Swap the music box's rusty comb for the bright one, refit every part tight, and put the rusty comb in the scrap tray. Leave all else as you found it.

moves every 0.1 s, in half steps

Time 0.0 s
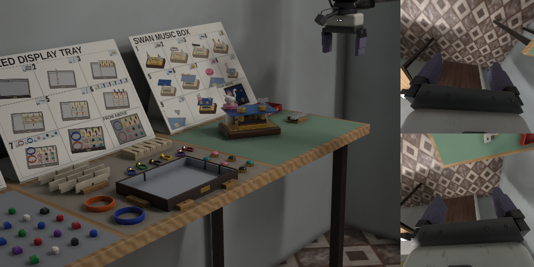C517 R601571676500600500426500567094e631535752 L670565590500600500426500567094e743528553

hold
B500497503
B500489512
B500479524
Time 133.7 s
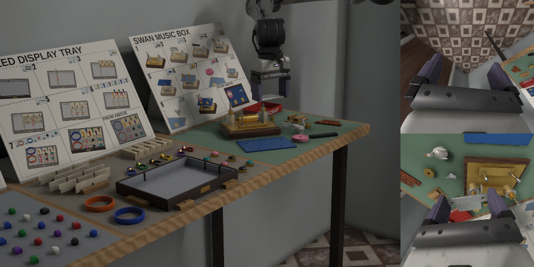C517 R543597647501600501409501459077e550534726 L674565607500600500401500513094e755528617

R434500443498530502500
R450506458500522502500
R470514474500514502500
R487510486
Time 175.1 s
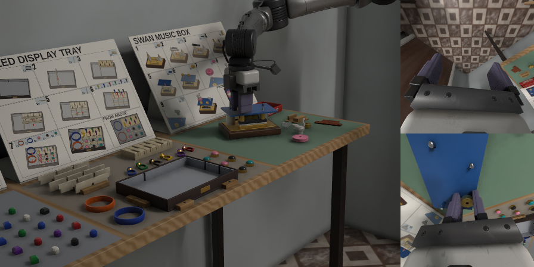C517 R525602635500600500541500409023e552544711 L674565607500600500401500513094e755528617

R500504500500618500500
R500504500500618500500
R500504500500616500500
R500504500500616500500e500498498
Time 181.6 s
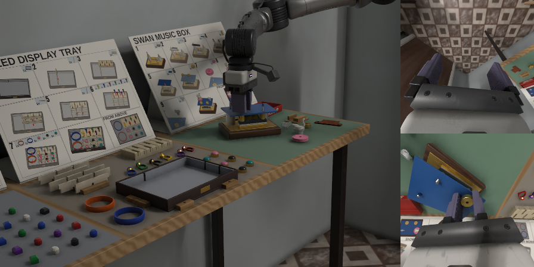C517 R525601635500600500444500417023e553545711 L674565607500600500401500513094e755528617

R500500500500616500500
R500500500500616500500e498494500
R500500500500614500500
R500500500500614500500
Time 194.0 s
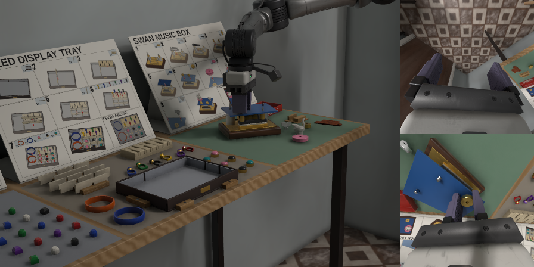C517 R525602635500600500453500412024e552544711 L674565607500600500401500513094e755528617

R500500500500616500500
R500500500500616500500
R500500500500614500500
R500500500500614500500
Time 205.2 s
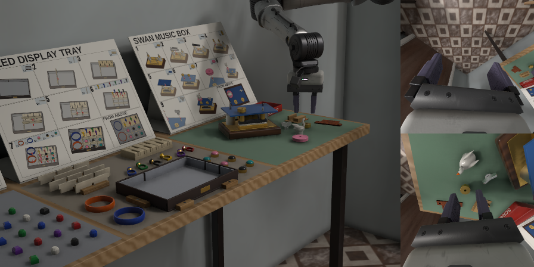C517 R571609651500600500402500521035e550537726 L674565607500600500401500513094e755528617

R507518503
R502506500500498500500
hold
R500498500
hold
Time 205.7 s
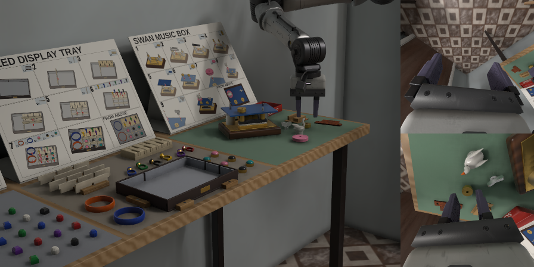C517 R572611651500600500401500516035e550538726 L674565607500600500401500513094e755528617

hold
R498518500
R498536500
R502536500
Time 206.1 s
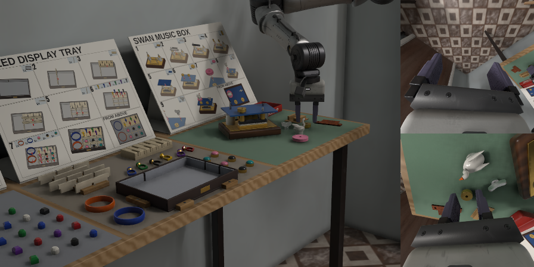C517 R571616651500600500401500516035e550540725 L674565607500600500401500513094e755528617

R502524500
R498516500
R498514500
hold
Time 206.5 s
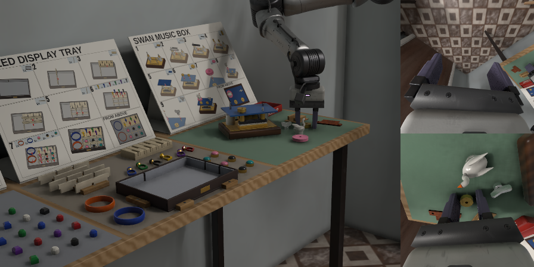C517 R571619651500600500401500516035e551542724 L674565607500600500401500513094e755528617

hold
R500500500500500500465
hold
R500500500
hold
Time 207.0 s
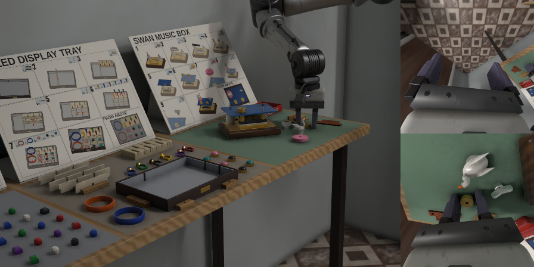C517 R571619651500600500401500516028e551543724 L674565607500600500401500513094e755528617

hold
hold
hold
hold
R500484498500498500500
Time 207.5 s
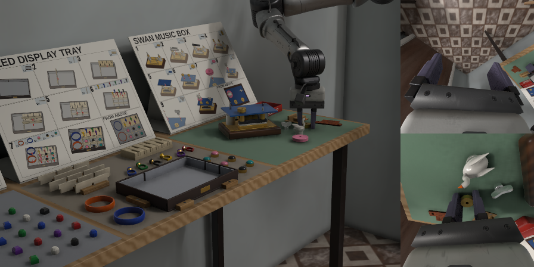C517 R571619651500600500401500516024e551543724 L674565607500600500401500513094e755528617

R498468498500490500500
R487456495500470500500
R477450491500448500500
R469452488500428500500
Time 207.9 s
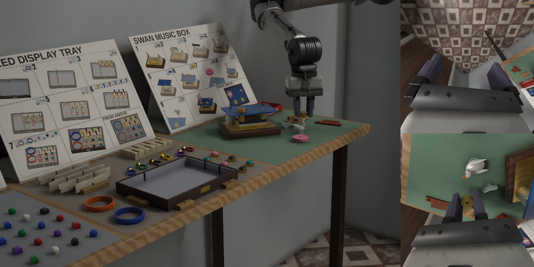C517 R568609650500600500401500487024e550538726 L674565607500600500401500513094e755528617

R465458487500416500500
R463468488500410500500
R462472486500408500500
R464476483500410502500
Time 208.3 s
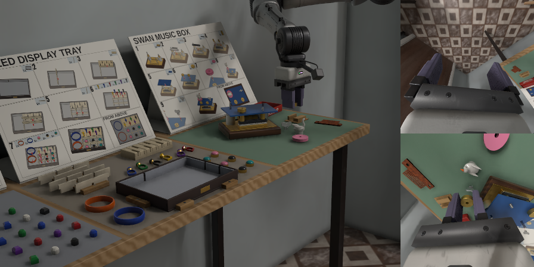C517 R560602647500600500431500427024e550536726 L674565607500600500401500513094e755528617

R464480483500410500500
R464484485500408500500
R462486486500408500500
R462486486500408502500e500498490
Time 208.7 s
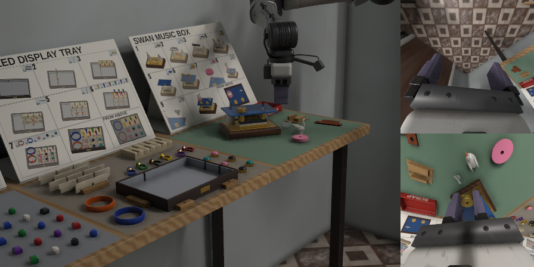C517 R551598643501600500494500400024e550537724 L674565607500600500401500513094e755528617

R464488485498408500500
R464490485498410500500
R462494486500410500500
R465496487500414502500
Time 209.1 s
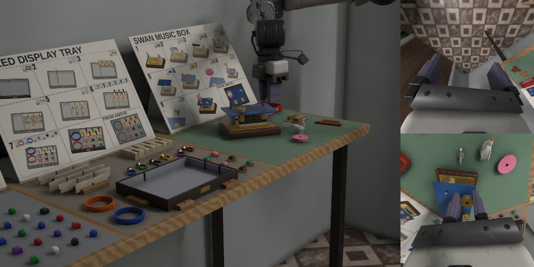C517 R543596640501600500559500419024e550538721 L674565607500600500401500513094e755528617

R471500488500424502500
R477506491500444500500
R485508495500464500500
R493506497500482500500
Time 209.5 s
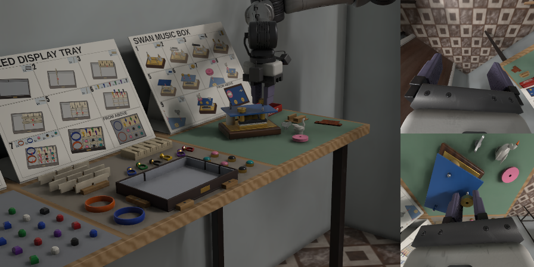C517 R539598639500600500584500446024e551540719 L674565607500600500401500513094e755528617

hold
hold
hold
R500504500
R500510500
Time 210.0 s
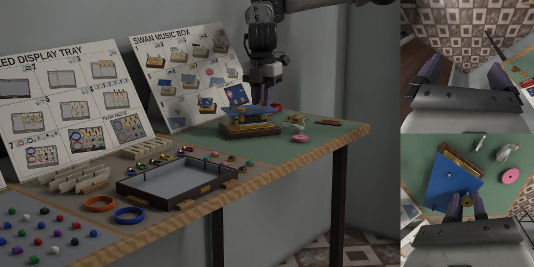C517 R539598639500600500585500447024e551540718 L674565607500600500401500513094e755528617

R500516500
R500516500
R500510500
hold
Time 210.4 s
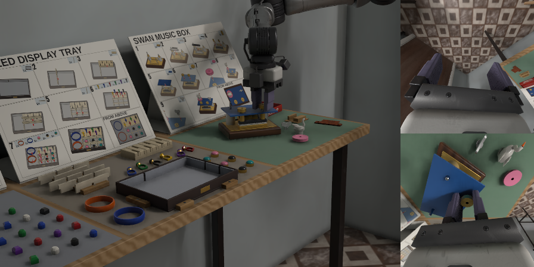C517 R539601639500600500585500447024e551541718 L674565607500600500401500513094e755528617

hold
R500502500
R500506500498508500500
R500504500500550500500
R500504500500594500500
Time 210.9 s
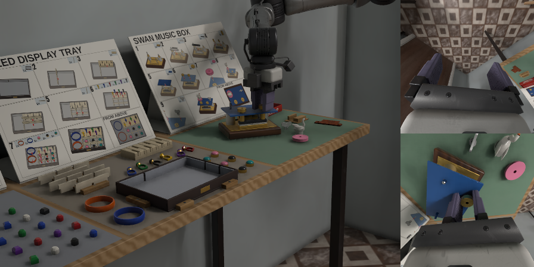C517 R539602639500600500568500427024e551541718 L674565607500600500401500513094e755528617

R500504500500612500500
R500504500500616500500
R500504500500618500500
R500504500500616500500
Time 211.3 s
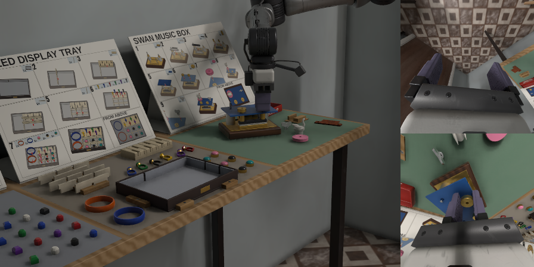C517 R539602639500600500499500400024e551542718 L674565607500600500401500513094e755528617

R500504500500616500500
R500504500500618500500
R500504498500618500500e500496500
R500504498500618500500
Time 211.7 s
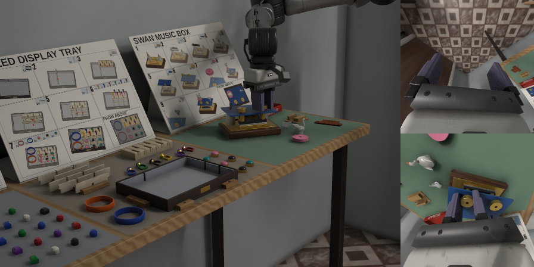C517 R539602639500600500416500446024e551542718 L674565607500600500401500513094e755528617

R500504498500618500500
R500504498500616500500
R500504498500616500500
R500504498500618500500
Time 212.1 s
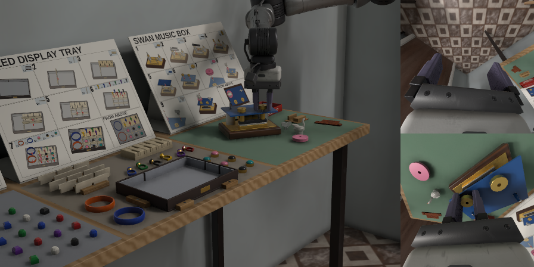C517 R539602639500600500405500531024e551542718 L674565607500600500401500513094e755528617

R500504498500618500500
R500504498500618500500
R498504498500616500500
R498504498500616500500
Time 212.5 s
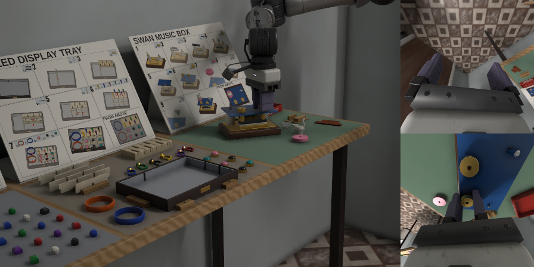C517 R539602639500600500464500593024e551543719 L674565607500600500401500513094e755528617

R498504498500618500500
R498504498500618500500
R498504498500618500500
R498504498500618500500e500496498
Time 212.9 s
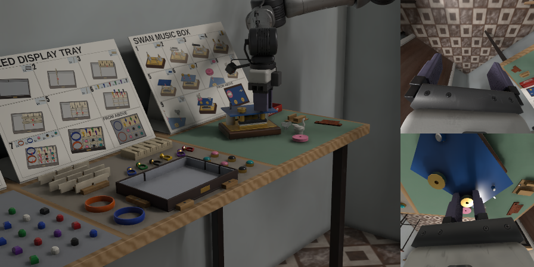C517 R539602639500600500550500587024e551544718 L674565607500600500401500513094e755528617

R498504500500616500500
R498504500500608500511
R498504500500568500500
R498504500500526500500
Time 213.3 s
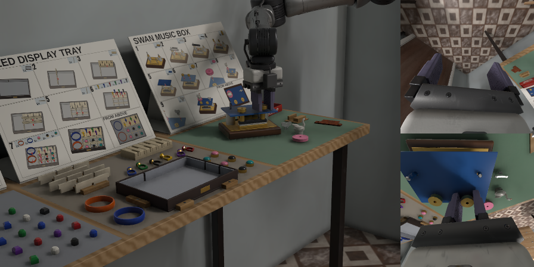C517 R539602639500600500591500541030e551543718 L674565607500600500401500513094e755528617

hold
hold
hold
R502500500500490500500
R502498500500450500500
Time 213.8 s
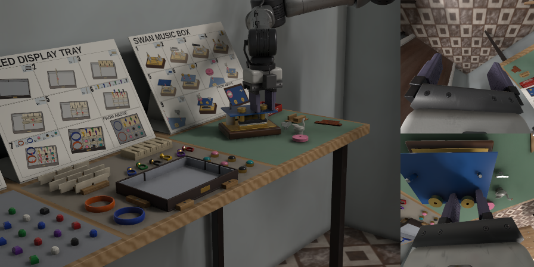C517 R539602639500600500590500543035e551543718 L674565607500600500401500513094e755528617

R500498500500408500500
R500500500500390500500
R500500500500386500500
R500500500500386500500
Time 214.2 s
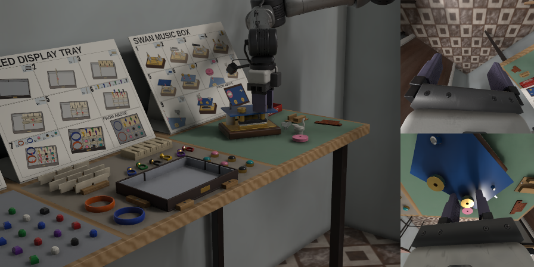C517 R539602639500600500535500594035e551543718 L674565607500600500401500513094e755528617

R500500500500386500500
R500500500500386500500
R500498500500386500500
R500498500500386500500
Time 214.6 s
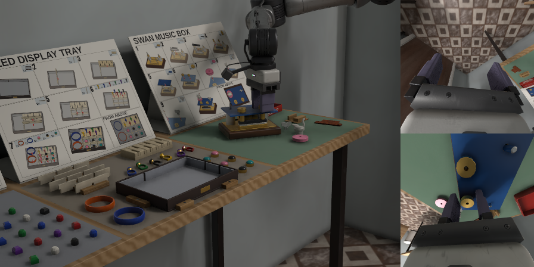C517 R539602639500600500451500587035e551543718 L674565607500600500401500513094e755528617

R500500500500384500500
R500500500500386500500
R500500500500386500500
R500500500500386500500e499494496
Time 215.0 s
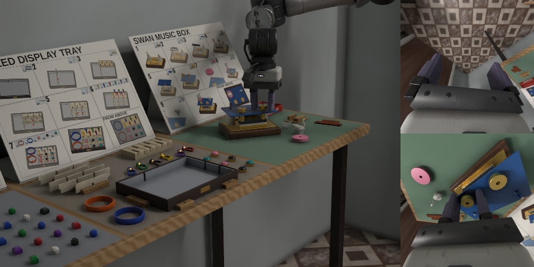C517 R539602639500600500402500518035e551543718 L674565607500600500401500513094e755528617

R500500500500386500500
R498498500500384500500
R500500500500386500500
R500498500500386500500
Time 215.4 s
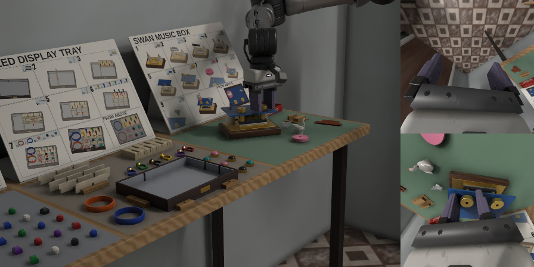C517 R539602639500600500423500436035e551542718 L674565607500600500401500513094e755528617

R500498500500386500500
R500500500500386500500
R500500500500386500500
R500500500500384500500
